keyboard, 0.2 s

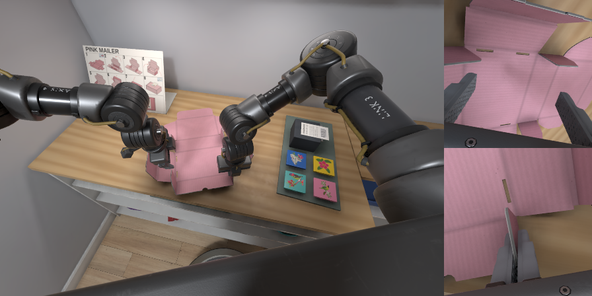R 36 600 334, -4 99 14, 99 1 17, 3. L -191 509 365, 2 92 38, -16 -38 91, 95. Head -10 53. Camera 648, 0 80 60, 100 0 0

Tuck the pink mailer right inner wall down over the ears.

R> a3 r2 w11 k14 l3 x3
